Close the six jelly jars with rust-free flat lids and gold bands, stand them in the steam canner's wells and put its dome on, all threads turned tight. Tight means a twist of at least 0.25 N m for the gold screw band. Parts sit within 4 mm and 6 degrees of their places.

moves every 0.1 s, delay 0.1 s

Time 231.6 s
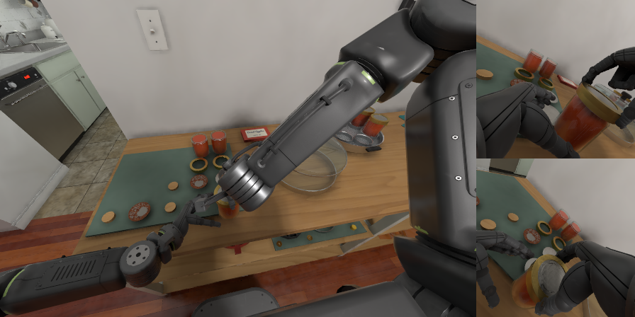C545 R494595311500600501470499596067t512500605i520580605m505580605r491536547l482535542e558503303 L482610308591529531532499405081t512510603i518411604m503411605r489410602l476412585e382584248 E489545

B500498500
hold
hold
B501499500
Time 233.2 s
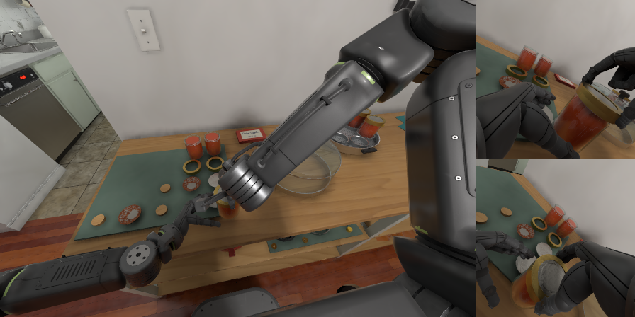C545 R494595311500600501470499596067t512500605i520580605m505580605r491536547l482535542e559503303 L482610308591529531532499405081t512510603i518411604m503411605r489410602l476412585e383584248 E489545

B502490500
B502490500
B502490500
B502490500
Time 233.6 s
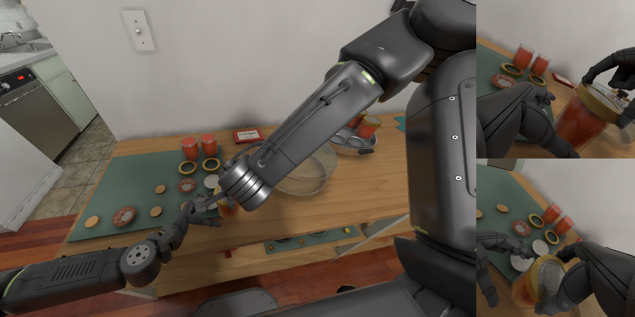C545 R494595311500600501470499596067t512500605i520580605m505580605r491536547l482535542e558503303 L482610308591529531532499405081t512510603i518411604m503411605r489410602l476412585e383584248 E489545

B502489500
Rt504537495i497480500 B502489500
R501498499 B502490500
B502490500
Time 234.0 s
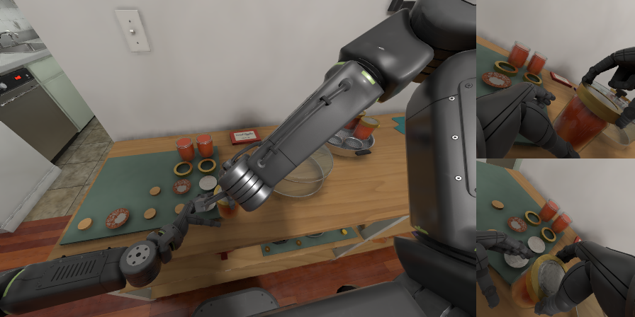C545 R494595311500600501470499596067t513500605i520580605m505580605r491536547l482535542e558503303 L482610308591529531532499405081t512510603i518411604m503411605r489410602l476412585e382584248 E489545

B501491500
B501491500
B501491500
Rt501537495 B502492500
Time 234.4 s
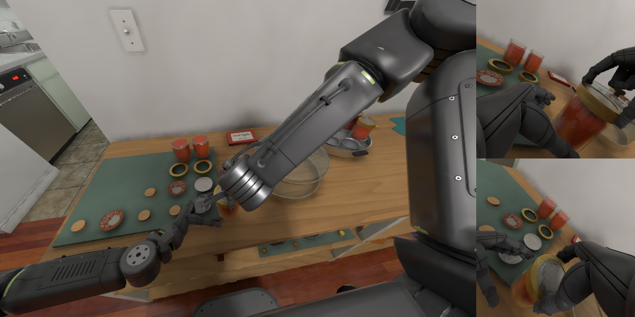C545 R494595311500600501470499596067t514500605i519580605m505580605r491536547l482535542e558503304 L482610308591529531532499405081t512510603i518411604m503411605r489410602l476412585e383584248 E489545

B502493500
B501494500
B501495500
Rt500537495i499481500 B501495500
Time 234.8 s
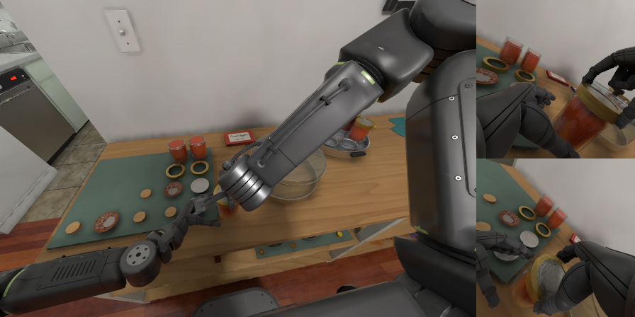C545 R494595311500600501470499596067t514500605i519580605m505580605r491536547l482535542e558503303 L482610308591529531532499405081t512510603i518411604m503411605r489410602l476412585e382584248 E489545

B501496500
B500497500
hold
B500499500
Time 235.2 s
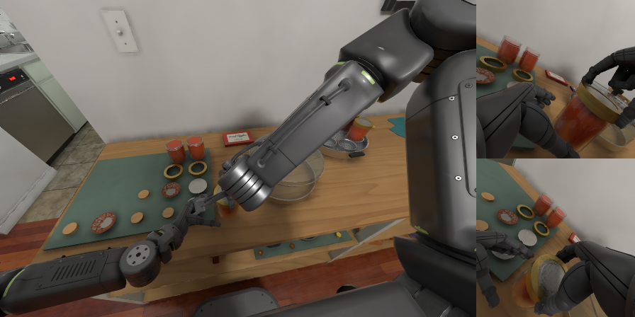C545 R494595311500600501470499596067t512500605i520580605m505580605r491536547l482535542e558503303 L482610308591529531532499405081t512510603i518411604m503411605r489410602l476412585e382584247 E489545

hold
hold
hold
hold
R502491499 L496495501
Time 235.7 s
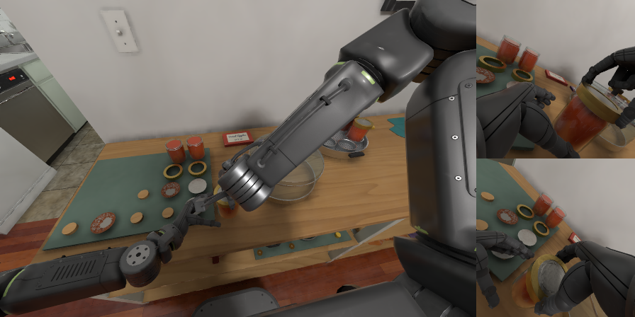C545 R494595311500600501470499596067t512500605i520580605m505580605r491536547l482535542e558503303 L482610308591529531532499405081t512510603i518411604m503411605r489410602l476412585e382584248 E489545

R504483501 L490489503
R509469504500501500500 L479479507
R516457508 L468471512
R526448514500502500500 L455464517
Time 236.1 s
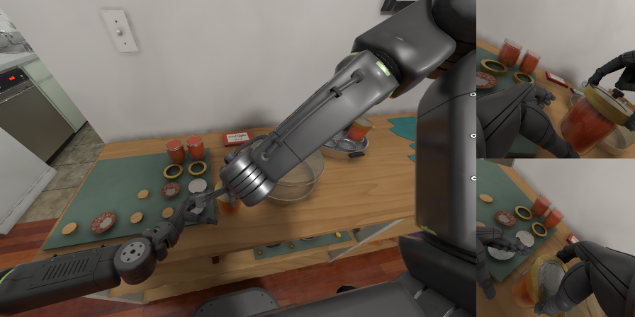C545 R496588312500600501471499596067t512500605i520580605m505580605r491536547l482535542e566500298 L478606309591529531532499405081t512510603i518411604m503411605r489410602l476412585e378577244 E489545

R535445519500502500500e564502474 L446460520
R543449525500503500500e569514476 L441459522
R550455529500503500500e568526480 L439460523
R555465532500503500500e564536483 L439462523
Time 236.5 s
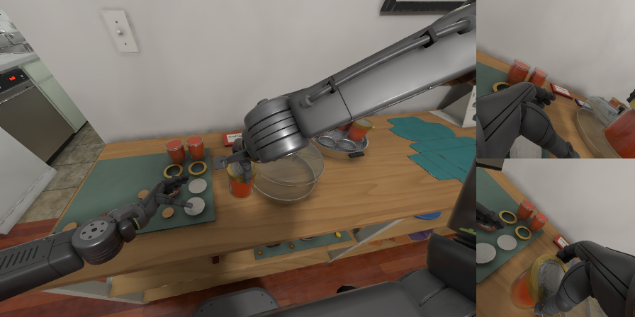C545 R507571320500600500474500596067t512500605i520580605m505580605r491536547l482535542e589503290 L459593317591529530532499405081t512510603i518411604m503410605r489410602l476412585e373562232 E489545

R558471533500503500500e556538483 L439463523
R561478535500504500500e549538481 L443466521
R563482537500504499500e541536481 L448468519
R565486538501504499500e535535481 L458474515
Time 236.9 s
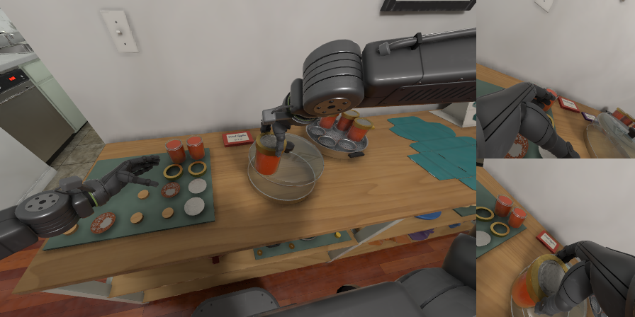C545 R527561331499600500477500597067t512500605i520580605m505580605r491536547l482535542e607516284 L438581324591529530532499405081t512510603i518411604m503410605r489410602l476412585e372552224 E489545

R567490539501504499500e529534483 L470481511e500498495
R568494539501504499500e524535487 L482489506
R568497540500504499500e519533491
R568500540500504499500
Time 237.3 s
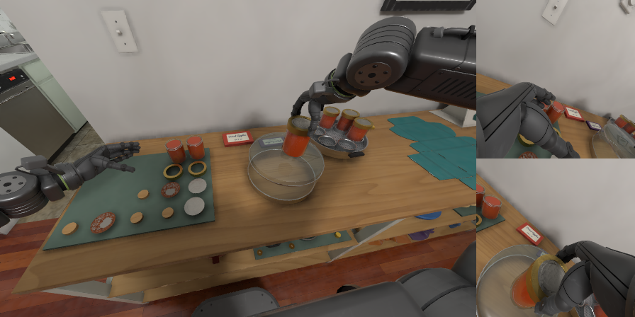C545 R549558345499600500481500598067t512500605i520580605m505580605r491536547l482535542e616528279 L428575328591529530532499405081t512510603i518411604m503410605r489410602l476412585e372551223 E489545

R568502540500505499500
R568505539501505499500
R568507539501504499500
R567510539501504499500
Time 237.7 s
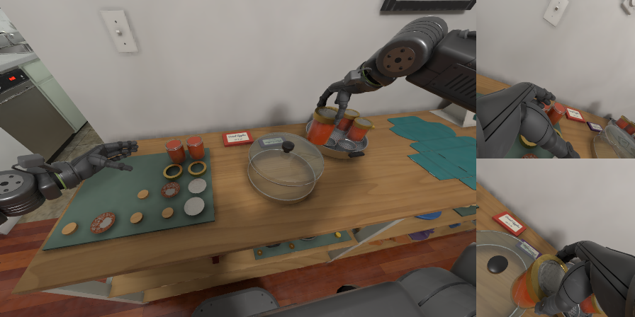C545 R575560361499600500486500599067t512500605i520580605m505580605r491536547l482535542e619535277 L428575328591529531532499405081t512510603i518411604m503410605r489410602l476412585e371551223 E489545

R567512538501504499500
R566515538501504498500
R565518538501504498500
R563522537501504498500
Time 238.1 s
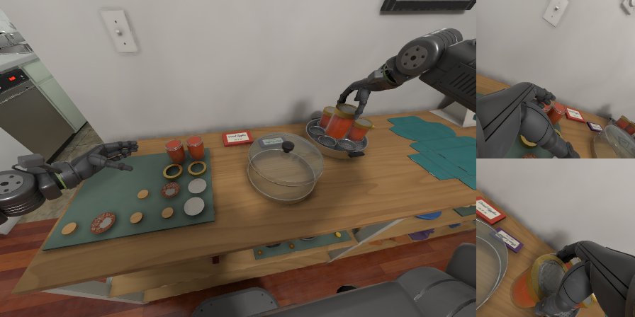C545 R595565373499600499489500599067t512500605i520580605m505580605r491536547l482535542e618537281 L428575328591529531532499405081t512510603i518411604m503410605r489410602l476412585e371551223 E489545

R562526536501504499500
R557532534501504499500
R552538531t503537495
R541541524501503498500
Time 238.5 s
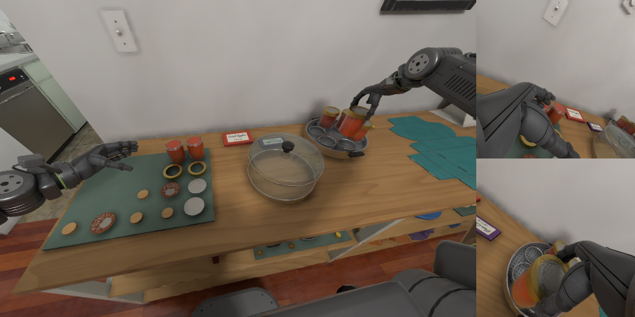C545 R616575386498600499493501600067t512500605i520580605m505580605r491536547l482535542e612539291 L428575328591529531532499405081t512510603i518411604m503410605r489410602l476412585e371551223 E489545

R530540517
R518532510
R510522505
R503511501
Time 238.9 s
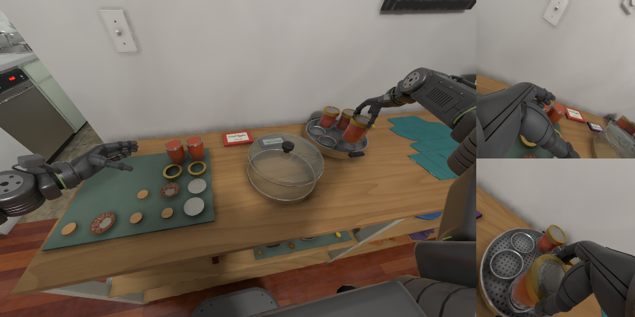C545 R626588392499600499495500600067t513500605i520580605m505580605r491536547l482535542e606545298 L428575328591529531532499405081t512510603i518411604m503410605r489410602l476412585e371551222 E489545

R500504500
hold
hold
hold
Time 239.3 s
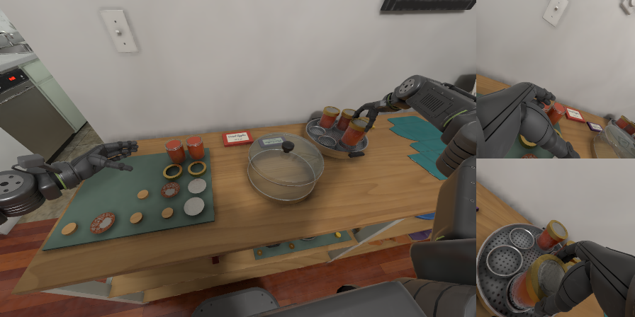C545 R627591393500600500495500600067t513500605i520580605m505580605r491536547l482535542e606546299 L428575328591529531532499405081t512510603i518411604m503410605r489410602l476412585e371551223 E489545

hold
hold
hold
R498496498 L499498498
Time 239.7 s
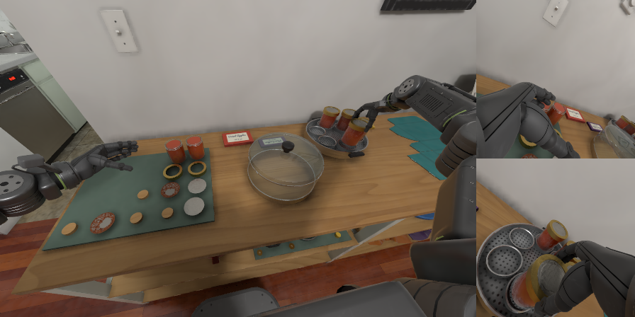C545 R627591393500600500496500600067t513500605i520580605m505580605r491536547l482535542e606546299 L428575328591529531532499405081t512510603i518411604m503410605r489410602l476412585e371551223 E489545

R497495498 L498498497
hold
hold
R498497498
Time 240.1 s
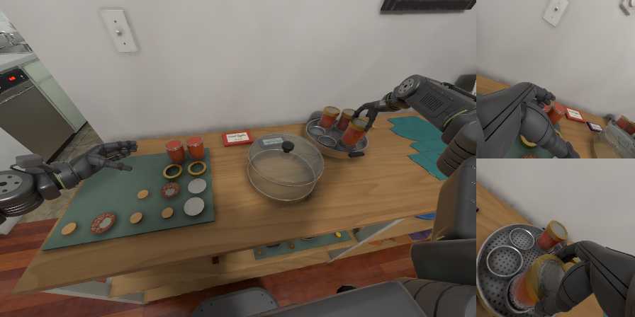C545 R626590393500600500496500600067t513500605i520580605m505580605r491536547l482535542e606545299 L427574328591529531532499405081t512510603i518411604m503410605r489410602l476412585e371551222 E489545

hold
hold
hold
R500498498
R501499499
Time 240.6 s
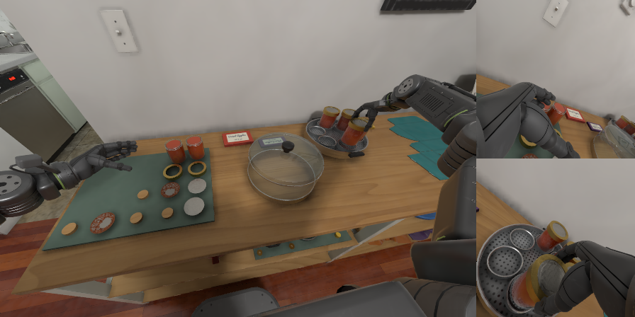C545 R626590393500600500496500600067t513500605i520580605m505580605r491536547l482535542e606546299 L427574328591529531532499405081t512510603i518411604m503410605r489410602l476412585e371551222 E489545

R502502499
R501505499
R500509499
R499511498
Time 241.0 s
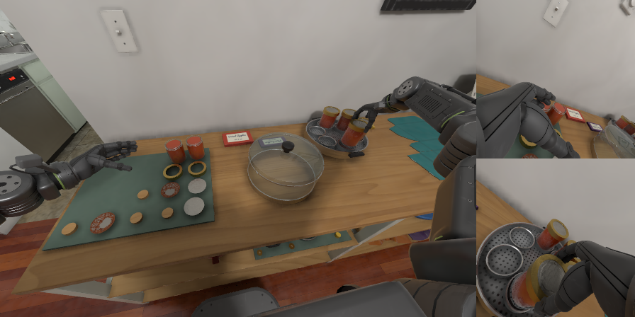C545 R627593393500600500495500600067t513500605i520580605m505580605r491536547l482535542e606547299 L427574328591529531532499405081t512510603i518411604m503410605r489410602l476412585e371551222 E489545

R499512498
R499510498
R499508498
R499505499
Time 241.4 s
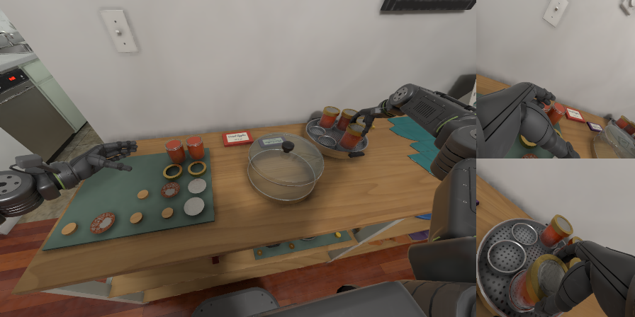C545 R627598393500600500496500600067t513500605i520580605m505580605r491536547l482535542e606549299 L427574328591529531532499405081t512510603i518411604m503410605r489410602l476412585e371551222 E489545

hold
hold
hold
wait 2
L502500499500501501500
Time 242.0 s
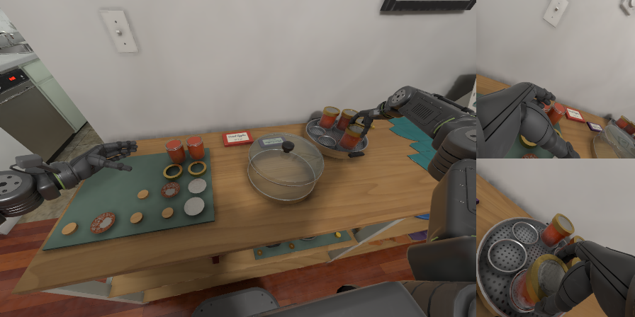C545 R627598393500600500496500600067t513500605i520580605m505580605r491536547l482535542e605549300 L427574328591529531532499405081t512510603i518411604m503410605r489410602l476412585e371551222 E489545

L505502499499502502500
L508503499498504503500e499498509
L511506500496506504500e499498511
L514509500495507506500e499500514
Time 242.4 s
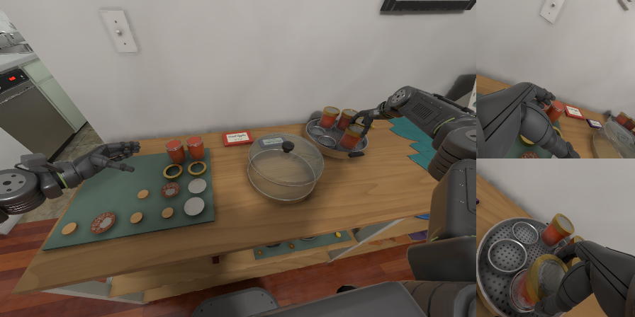C545 R627598393500600500496500600067t513500605i520580605m505580605r491536547l482535542e605549300 L430576328591533526528498404081t512510603i518411604m503410605r489410602l476412585e371551225 E489545

L516512502493507508500e500500519
L517516504492506509500e501502522
L516519507492504510500e501504525
Re499499501 L514521510492502511500e503508526
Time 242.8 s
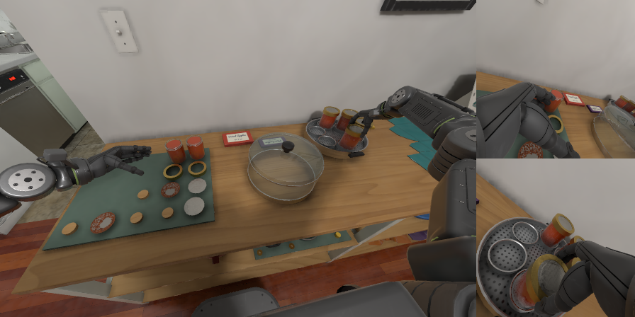C545 R627598393500600500496500600067t513500605i520580605m505580605r491536547l482535542e605549300 L436581329589543516521492403081t512510603i518411604m503410605r489410602l476412585e372551231 E489545

Re499499501 L511521515492498512500e504512527
Re499500500 L507520520494493511500e505517527
L502517526497488510500e506520526
L498512531500483507500e507525524
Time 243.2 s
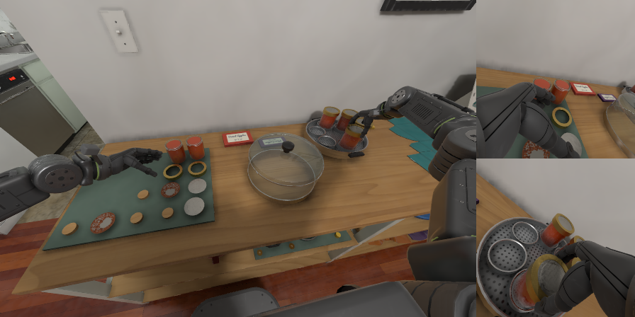C545 R627598393500600500496500600067t513500605i520580605m505580605r491536547l482535542e606549300 L438589336581556516528487405081t512510603i518411604m503410605r489410602l476412585e373556240 E489545

L494506534504479504500e507528520
L489500535507476500500e509531518
L484494534511474496500e509531514
L480489532513473494500e510531512
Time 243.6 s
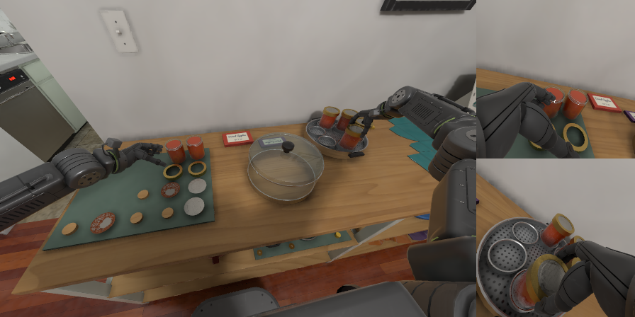C545 R627598393500600500496500600067t513500605i520580605m505580605r491536547l482535542e606549300 L434590350572554543555494417081t512510603i518411604m503410605r489410602l476412585e376566246 E489545

L478486527514474492500e509530507
L477485522515476491500
L477485516514479490500
L479486511513482491500
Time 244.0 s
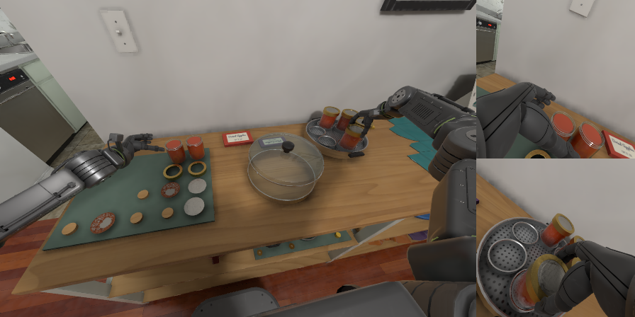C545 R627598393500600500496500600067t513500605i520580605m505580605r491536547l482535542e606549300 L427585358562541567573499432081t512510603i518411604m503410605r489410602l476412585e379575248 E489545

L483489507510487493500
L489492503507491496500
hold
L498498500502498499500
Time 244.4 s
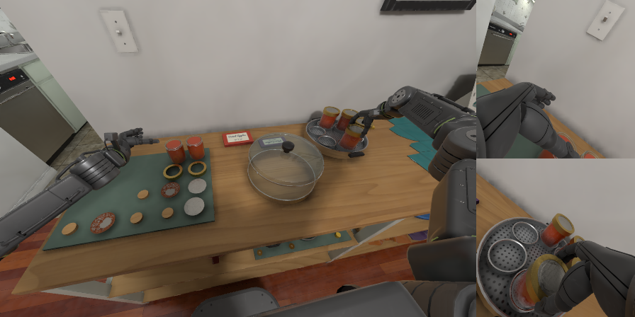C545 R627598393500600500496500600067t513500605i520580605m505580605r491536547l482535542e606549300 L422582360555530578581500442081t512510603i518411604m503410605r489410602l476412585e380579248 E489545

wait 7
R499498499
hold
hold
hold
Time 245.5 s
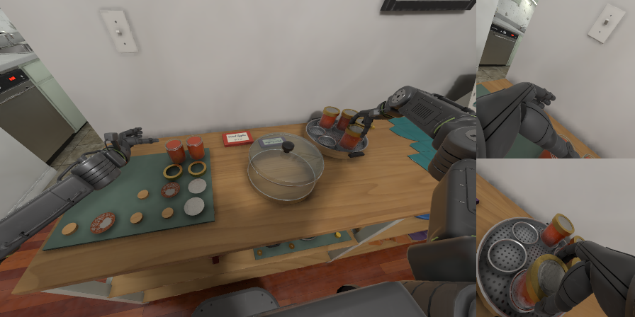C545 R627598393500600500496500600068t513500605i520581605m505580605r491536547l482535542e605549300 L422582361555529578582500442081t512510603i518411604m503410605r489410602l476412585e380579248 E489545

R499499498t501527499i498486501m501487499
Rt500508501i499496501m500496500
Rt500499500i500501500m500501500
Rt500499500i500501500m500501500
Rt500499500i500502500m500502500
Rt500498500i500502500m500502500
Rt500494499i500505499m500506500r500500501l500500501
Rt500492499i500506499m500507500r500500503l500499503
